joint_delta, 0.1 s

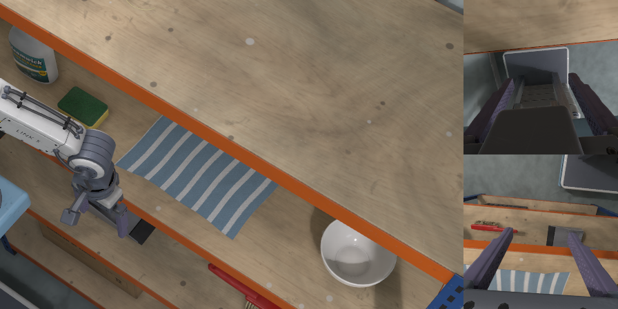R joints 67 -3 129 0 54 -67, 387 -440 1101, 0 0 -100, 0 100 0, 80. L joints -57 9 135 0 36 57, 436 -57 1015, 0 0 -100, 0 -100 0, 80. Torso joints 755. Camera -61 -917 2434, 46 23 -86, 55 -84 7

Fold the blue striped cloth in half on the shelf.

R500501500500500500500 L500499499500502500500 T475
